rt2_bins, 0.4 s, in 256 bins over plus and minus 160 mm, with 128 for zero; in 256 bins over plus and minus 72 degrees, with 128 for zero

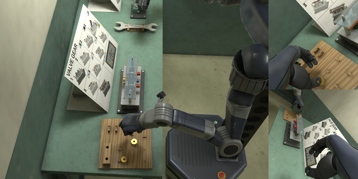R 431 -331 223, 12 27 -96, 37 88 29, 32, tips 15 24 124, 24 70 125, 6 70 125, -10 40 66, -21 39 59. L 453 250 93, -1 -1 -100, -97 23 0, 31, tips 15 -24 125, 24 -70 126, 6 -70 125, -10 -40 66, -21 -39 60. Base. Camera 417 814 1217, 3 -56 -83, -100 -5 0

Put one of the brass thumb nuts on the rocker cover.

0 128 128 128 128 128 128 171 128 128 128 128 128 128 128 128 128 128 128 128 128 128 128 126 146 117 128 128 126 172 128 128 128 128 128 128 128 128 128 128 128 128 128 128 127 128 128 128
